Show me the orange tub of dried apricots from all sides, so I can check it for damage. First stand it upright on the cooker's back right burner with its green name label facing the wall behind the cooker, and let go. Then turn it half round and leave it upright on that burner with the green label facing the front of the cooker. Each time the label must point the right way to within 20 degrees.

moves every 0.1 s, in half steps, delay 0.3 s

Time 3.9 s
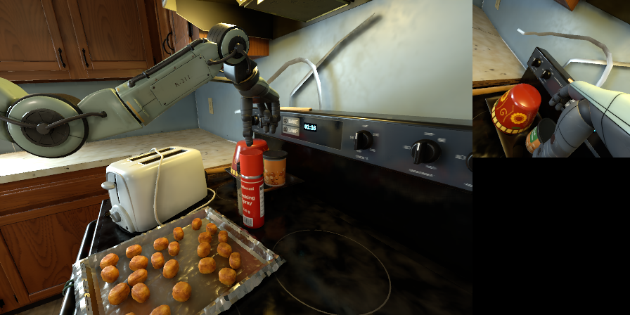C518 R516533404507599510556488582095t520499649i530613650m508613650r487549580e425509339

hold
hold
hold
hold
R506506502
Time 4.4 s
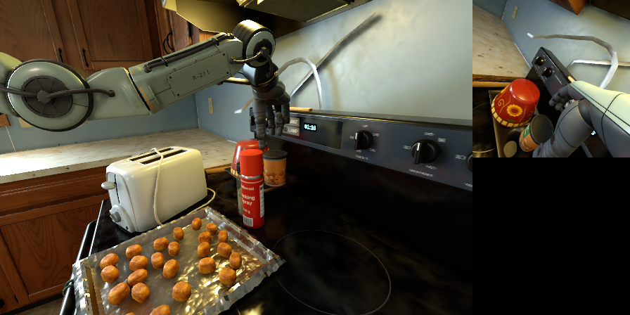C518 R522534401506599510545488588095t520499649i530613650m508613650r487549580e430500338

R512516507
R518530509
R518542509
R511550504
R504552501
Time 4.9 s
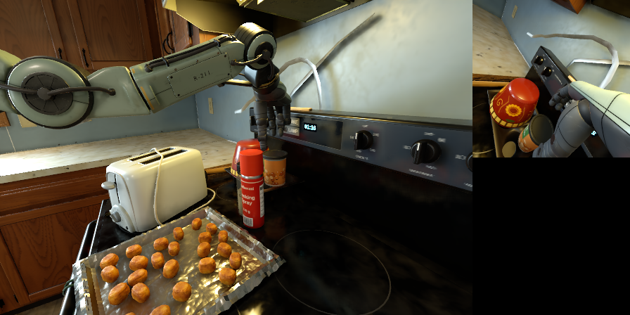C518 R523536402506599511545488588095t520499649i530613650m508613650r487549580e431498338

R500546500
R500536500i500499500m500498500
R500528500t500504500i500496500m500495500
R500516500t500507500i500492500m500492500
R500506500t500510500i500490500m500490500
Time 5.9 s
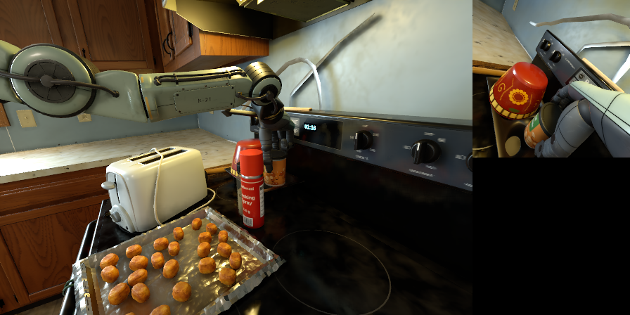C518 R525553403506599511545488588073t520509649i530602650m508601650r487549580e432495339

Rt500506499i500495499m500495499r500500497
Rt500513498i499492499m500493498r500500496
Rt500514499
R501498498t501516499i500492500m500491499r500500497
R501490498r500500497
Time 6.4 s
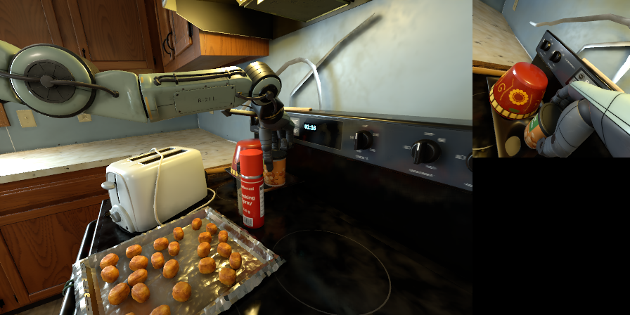C518 R525553403506599510545488588062t520514649i531596650m508595650r487549578e432495339

R500480500r500500497
R500470500t501517498r500500497
R500466500i499493499r500501497
R498472499
R498480499r500501497
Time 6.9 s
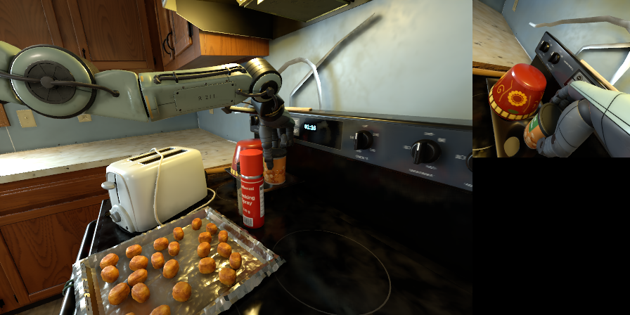C518 R526550403506599511545488588061t520514649i531595650m508594650r487549573e432496338

hold
hold
Rr499502499
hold
R501496498
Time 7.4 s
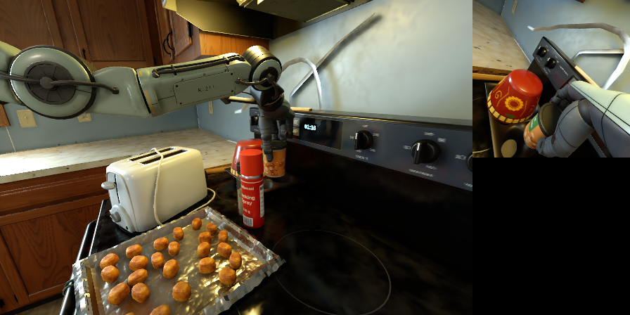C518 R525545403506599510545488588061t520514649i531595650m508594650r487550569e432496338

R501490492500502500500
R503482482500504500500
R506470464500508500500
R510456448500514500500
R515446431500520500500
R515444420502524501500
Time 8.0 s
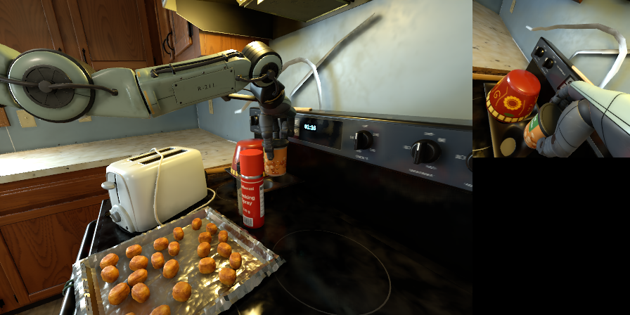C518 R526543401506599510547488587061t520514649i531595650m508594650r486552568e432497338

R515454409500534500500
R512472404499544502500
R511498407499552502500
R508518415499556502500
R506534421498558499500
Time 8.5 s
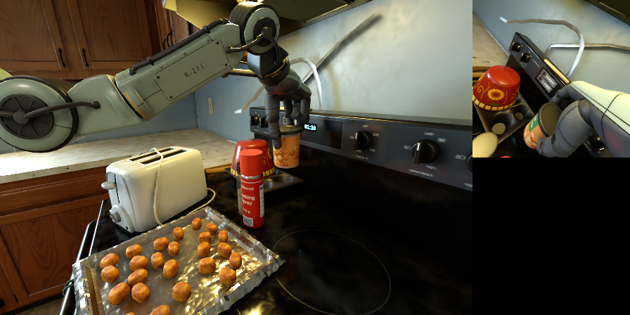C518 R530530379509599509568487572061t520514649i531595650m508594650r486552568e430506329

R506540425498558499500
R505542427497558501500
R505542427497558501500
R503542426498558499500
R505540427498558499500
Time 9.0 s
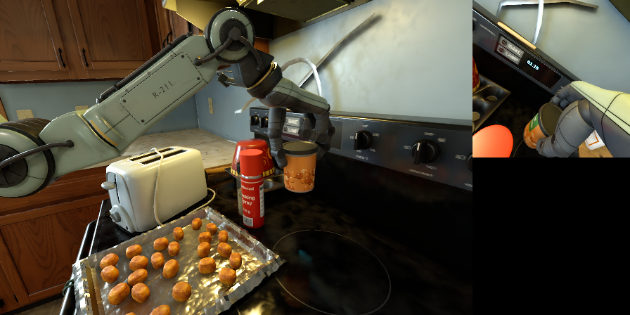C518 R532537356512599504595487528061t520514649i531595650m508594650r486552568e422520324

R505542433498558499500
R504540441498556499500
R502540458497556501500
R502536473497558501500
R501534486498558499500
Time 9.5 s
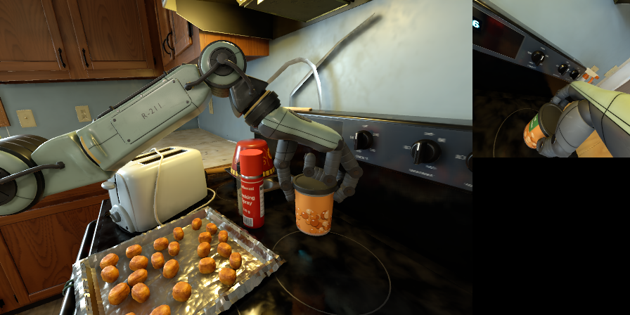C518 R533549337512599498596488474061t520514649i531595650m508594650r486552568e417526323

R502532494498556499500
R500528500497550501500
R502522501497544501500
R501520503498534499500
R500520500498524499500
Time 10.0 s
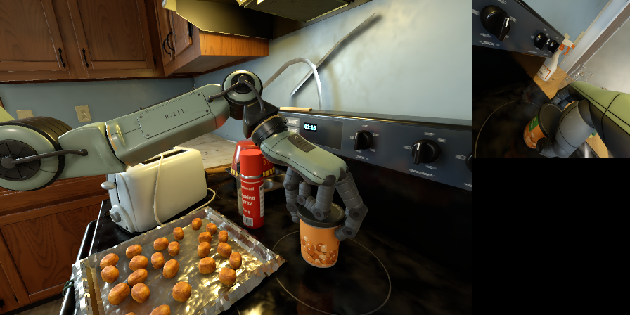C518 R533559331509599492569488429061t520514649i531595650m508594650r486552568e421520329

R498518499500514500500
R498512499500506500500t500516498
R497510501t500507500i500497500m500496499
R499504502t501500500i500501500m500500501
Rt500499500m500501500
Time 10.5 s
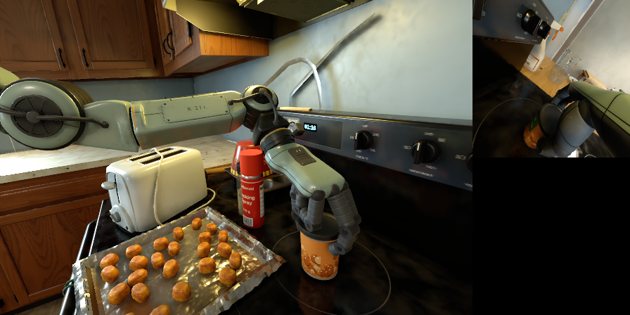C518 R533565330507599490550488414061t520514649i531595650m508594650r486552568e428506334

hold
Rt500499500i500501500m500501499
R500502500t500499500i500501500m500501500
Rt500495500i500505500m500506500r500499501
Rt500494500i500509500m500510500r500498505
Rt499496500i500506500m500507500r500499506
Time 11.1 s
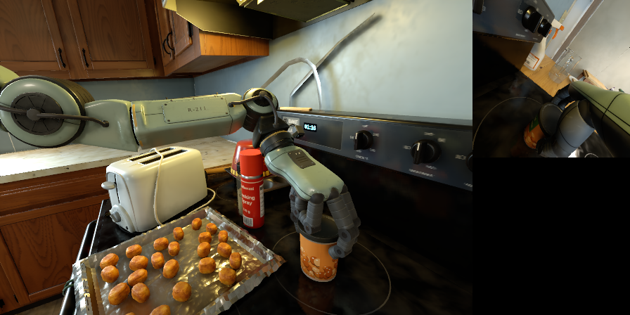C518 R533565331507599489550488414065t520512649i531597650m508596650r486552568e429506334

Rt499501500i500501500m500502500r500499507
Rt500499500i500502500m500502500r500499506
Rt500497500i500503500m500503500r501498505
hold
hold
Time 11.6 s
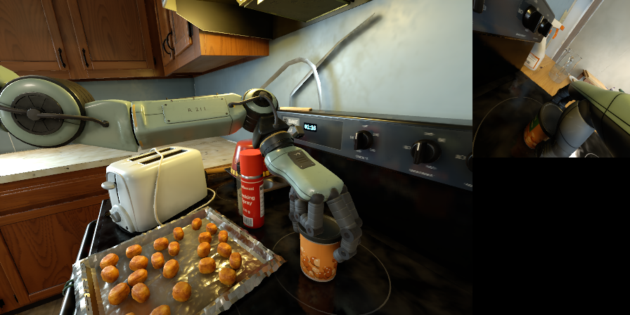C518 R533566331507599489550488414078t519507649i531604650m508604650r486550574e429506334

Rr500500501
R500498500t500497500i500503500m500503500
R500490500502500501500t500494500i500506500m500506500
R500478500504500501500m500506500
R501462498507500505500
R501450496509498506500
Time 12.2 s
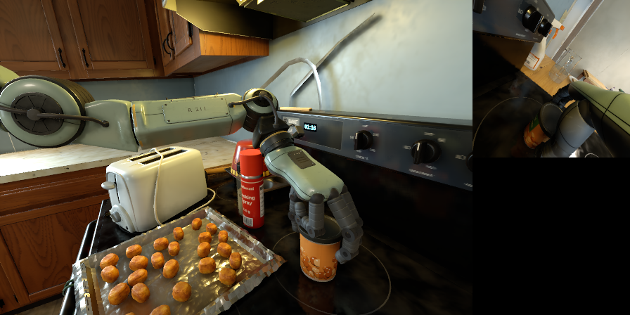C518 R533565331506599490550488414087t519503649i531609650m508609650r487548580e429506334

R501444496509498506500
R499450497509500506500
R501456498507500505500
R500466500505498504500
R500478500
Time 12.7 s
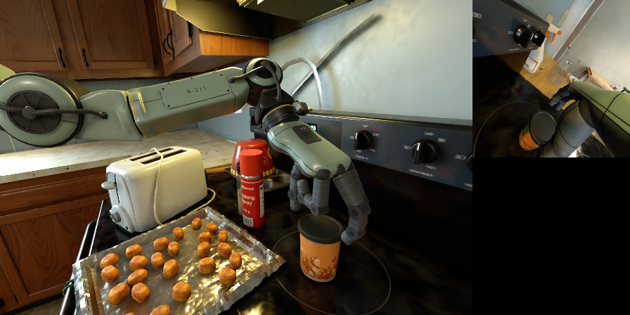C518 R533553331503600496551495414096t519499649i531613650m508614650r487548580e430505332

R500488500502500501500
R501494498
hold
hold
R498508499
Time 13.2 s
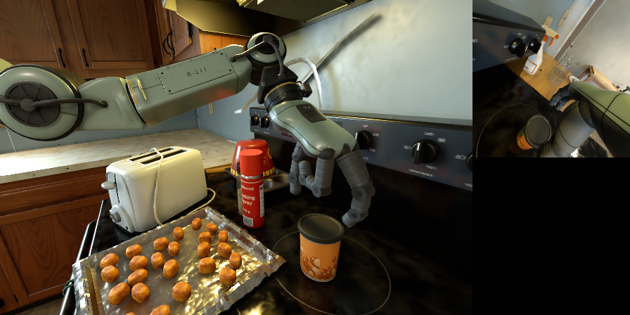C518 R533547331501600500551500414096t519498649i531613650m508614650r487548580e431502331

R498518499
R498534499
R498544499
R498550499
R498548499500500500500
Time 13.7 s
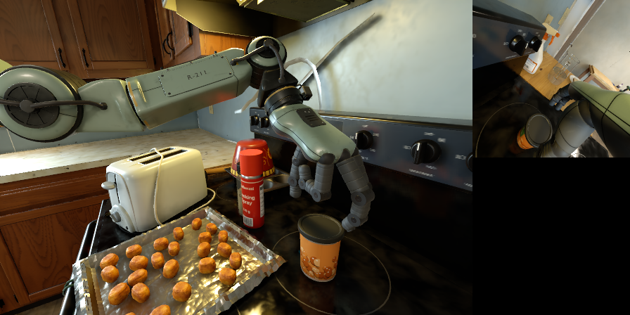C518 R533549330501600500551500414096t519498649i531613650m508614650r487548580e431503331

R498542499
R498534499t500501500i500498500m500499500
R498524499t500504500i500495500m500495500
R498514499t500508500i500492500m500492500
R500504500t500510500i500490500m500490500
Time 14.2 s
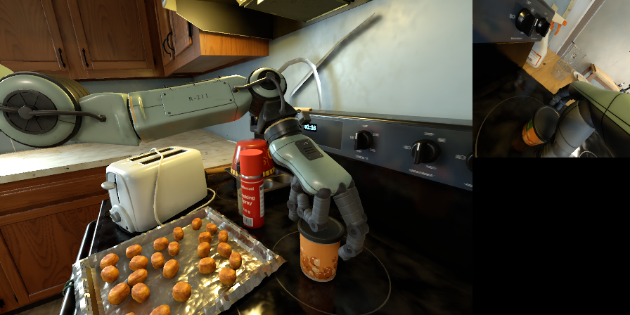C518 R533562330500600500551500414096t519499649i531613650m508614650r487548580e430505331

Rt500510500i500489500m500490500
R500500500t500510500i500490500m500489500
R500500500t500509500i500495500m500495500
Rt500502500i499500500m500495500
Ri499497500m500499500r500500499
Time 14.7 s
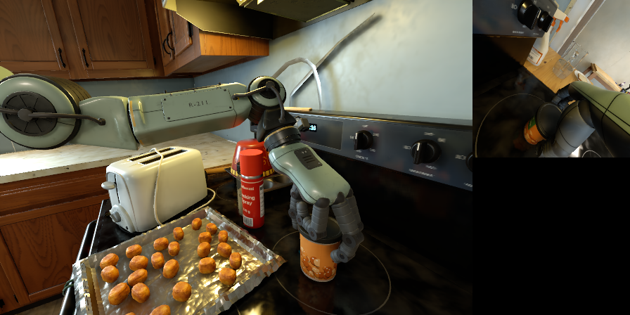C518 R532565330500600500551500414069t520511649i531599650m508600650r487548580e430505331

Rt501507500i499494500m500496499r500500497
Rt501514498i500491499m500494498r500500496
Rr500500496
R500498500t501515499i499489499m500492499r500500496
R500490500r500500497
R500484500r500500497
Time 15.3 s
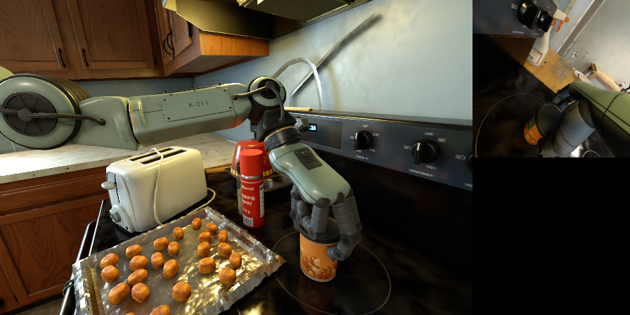C518 R532565330500600500551500414061t520515649i531596650m508595650r487548577e430505331

R500482500r500501497
R498484499
R498488499t500515498r500501497
hold
R500498500
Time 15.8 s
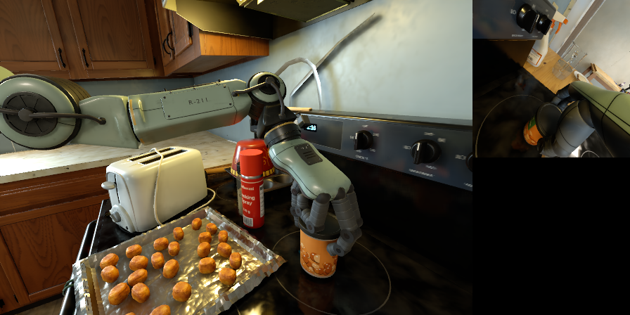C518 R532563330500600500551500414061t520515649i531596650m508594650r487549571e430505331

Rt501515499r499502499
R500498500500498500500
R500498500500490500500
R500498500500480500500
R500498500500466500500
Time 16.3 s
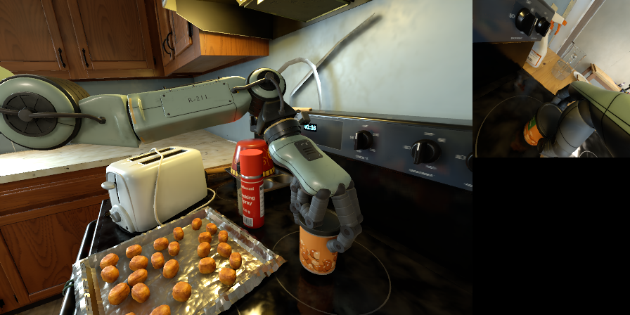C518 R532561330500600500551500414060t519515648i531595650m508594650r486551568e430505331

R499500497500450500500
R499500497500440500500
R498498499500436500500
R498498499503434499500
R500498500503434499500
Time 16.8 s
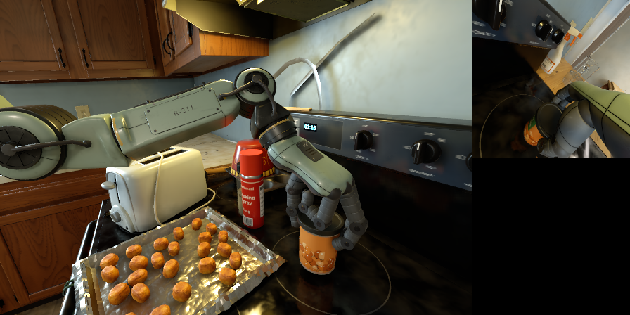C518 R532561330500600500576500435060t519515649i531595650m508594650r486552568e425515327

R501498498500434500500
R500498500500434500500
R500498500503438499500
R500498500503446499500
R501506498502460501500
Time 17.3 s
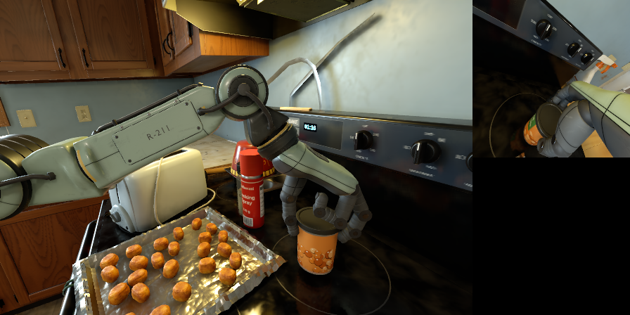C518 R532561330500600499600500492060t519515649i531595650m508594650r486552568e419525318

R500512500502474501500
R500514500502486501500
R499514502t502512499i500492499m499495499
R498508499t501505500i500497500m500498500
R498504499t499500500i500501500m501500500
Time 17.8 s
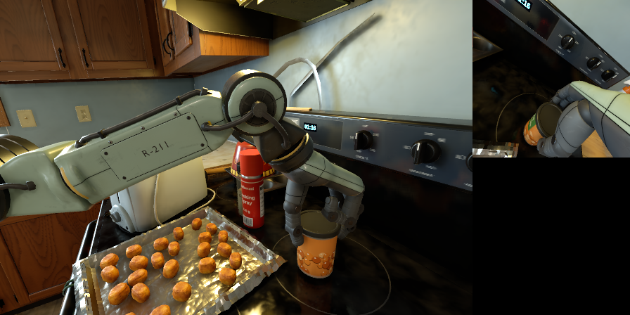C518 R532563330501600499595500531060t519515649i531595650m508594650r486552568e421524311

Rt499499500m500501500
Ri500501500m500501500
Rt500499500m500501500
Rt500498500i500503500m500503500
Rt500494500i500506500m500508500r500499503
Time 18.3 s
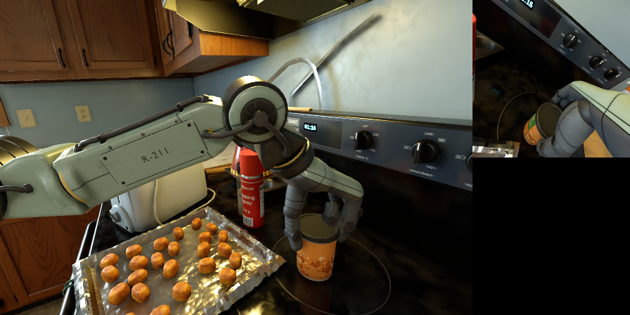C518 R532565330501600500595499532064t519513649i531597650m508595650r486552568e421524311

Rt501493500i500507500m500509500r500499506
Rt501496500r500499506
Rt501500500i500501500m500502500r500499506
Rt500498500i500503500m500503500r501498505
Rr501498504
Rr500499503
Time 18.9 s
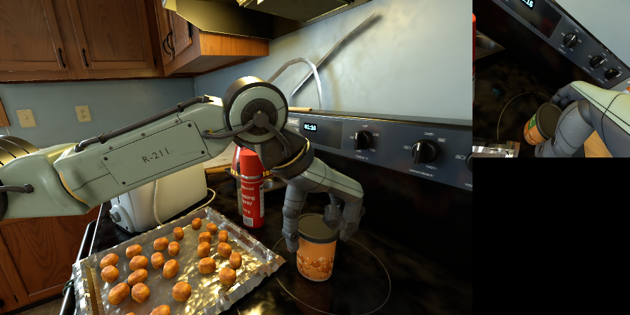C518 R532565330500600500595500532079t519506649i531604650m508604650r486550573e421524311

hold
hold
R500494500500502500500t500497500i500504500m500504500
R500484500500506500500t500494500i500507500m500507500
R500468500500516500500
R500450500500526500500
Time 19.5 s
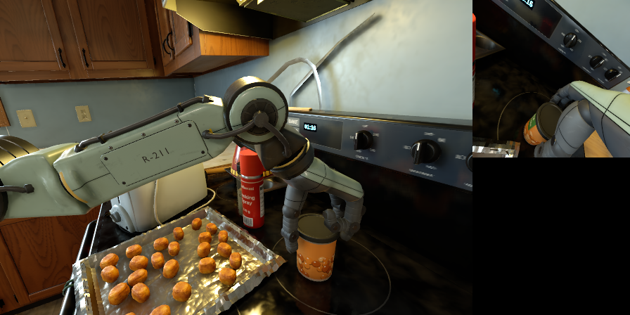C518 R532565330500600500595500532084t519505649i531607650m508607650r486548580e421524311

R499446502500538500500
R499456502500550500500
R499472502500556500500
R500482500499558502500
R500486500499558502500
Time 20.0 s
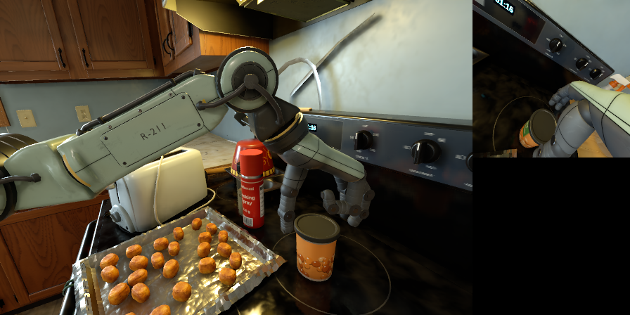C518 R532555330501600500599499512096t519498649i531614650m509614650r486548580e421524313

R500486500497558501500
R500488500497558501500
R500488500498558499500
R500490500498552499500
R499492502499544502500
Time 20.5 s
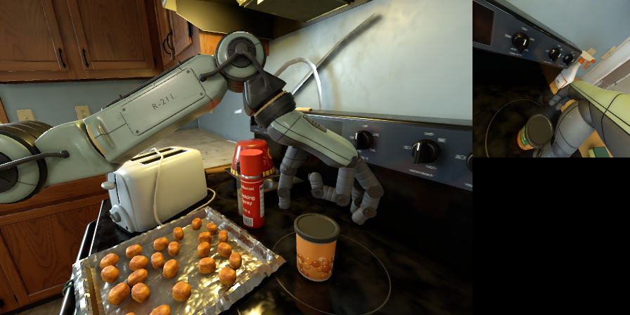C518 R532550330500600501591500459096t519498649i531614650m509614650r486548580e423520322

R500492500499534502500
R500494500498522499500
R500498500498512499500
hold
hold
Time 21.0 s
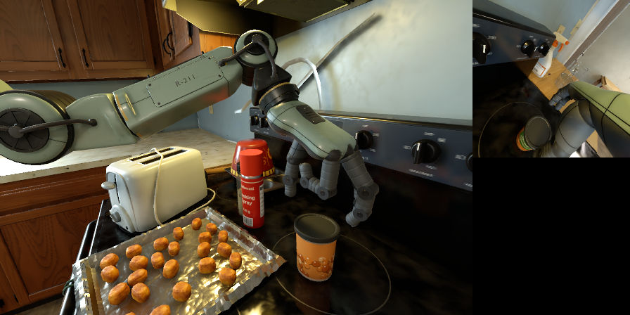C518 R532547330500600501564500423096t519498649i531614650m509614650r486548580e428509329

R498508499
R498518499
R498532499
R497544501
R497550501
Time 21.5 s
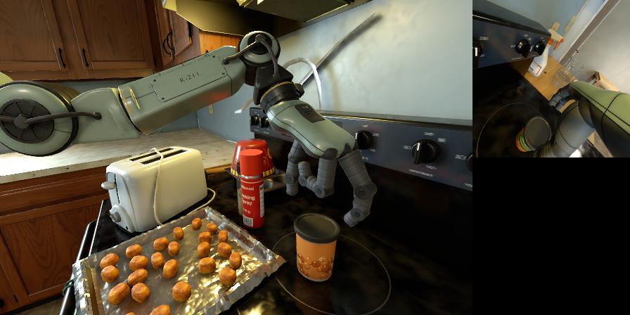C518 R532547330501600500560499420096t519498649i531614650m509614650r486548580e429508330

R499548502
R497542501
R497534501t500502500i500499500m500499500
R498524499t500506500i500496500m500495500
R498514499t500509500i500493500m500492500
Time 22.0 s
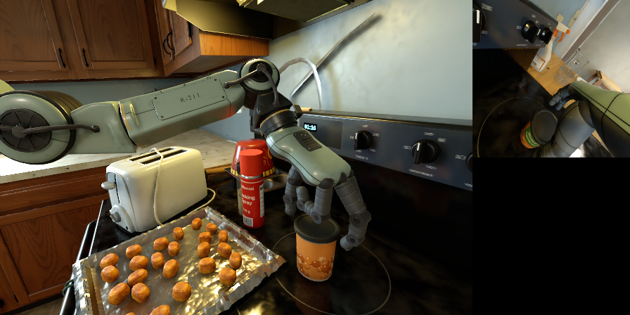C518 R532559331500600500560500420096t519498649i531614650m509614650r486548580e427510330

R500506500t500510500i500490500m500490500
Rt500510500i500490500m500490500
Rt500511500i500490500m500490500
Rt500503500i500496500m500495500
Rt500497500i500495500m500495500
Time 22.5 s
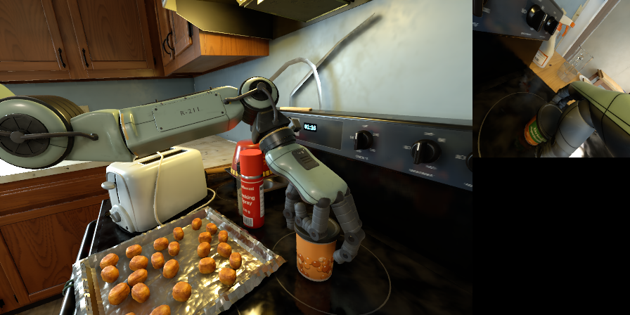C518 R531565331501600500560500420079t520507649i531606650m508606650r486548580e427512329

Rt500502500i499498500m500498499
Rt500510500i499497500m500496499r500501497
Rt501518499i499495500m500495499r500500496
Ri500494499m500494499
R501498498t501516498i500491499m500491498r500500497
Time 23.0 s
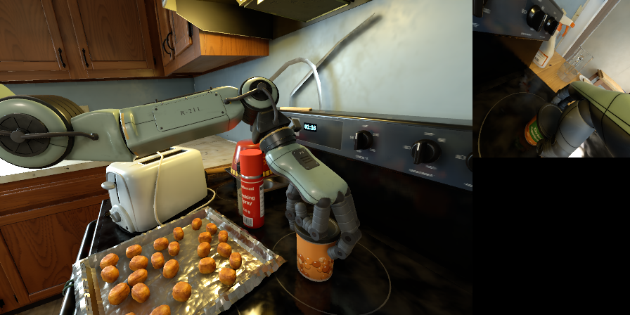C518 R532565331501600500560499420065t520512649i531597650m508596650r486548580e427512329

R501492498r500500497
R500484500r500500497
R500480500r500501497
R498482499r500501497
R498488499
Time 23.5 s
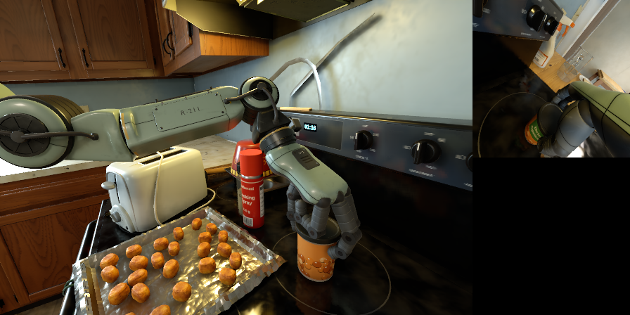C518 R532564331501600500560499420061t520516649i531597650m509597650r486549574e427512329

Rr500501497
hold
hold
R500498500500490500500r500502499
R500498500500480500500
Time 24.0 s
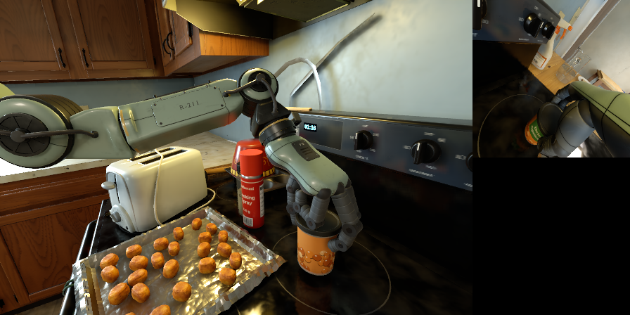C518 R531561331501600500560499420061t520516649i531597650m509597650r486550570e427512329

R501500498500464500500
R501500498500448500500
R501498498500438500500
R501498498500436500500
R502498501502434501500
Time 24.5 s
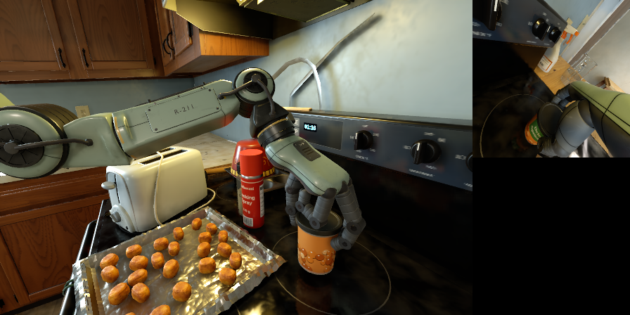C518 R532561331500600500572500430061t520516649i531597650m509597650r486552568e424516327

R502498501502434501500
R503498499503434499500
R503498499503434499500
R503498499503434499500
R503498499502434501500
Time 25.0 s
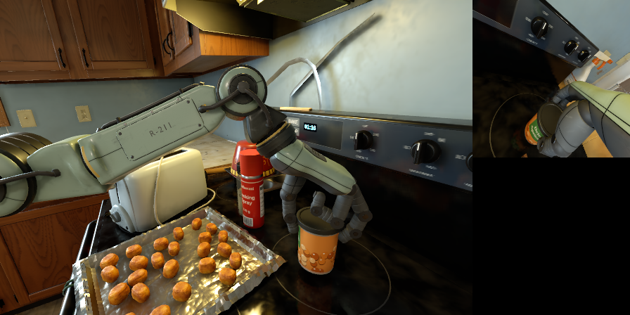C518 R532561331500600499599500484061t520516649i531597650m509597650r486552568e419525318

R501498498502434501500
R500498500502434501500
R503498499502440501500
R503496499502448501500
R500504500502462501500
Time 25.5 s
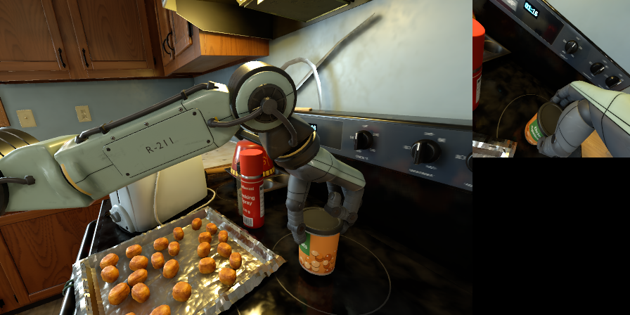C518 R533561331500600499589500546061t520516649i531597650m509597650r486552568e424521309

R499512502502474501500
R498514499
R498510499t500511499i499494499m499494499
R498508499500500500500t500504500i500498500m500498500
R500502500t500499500i500501500m500501500
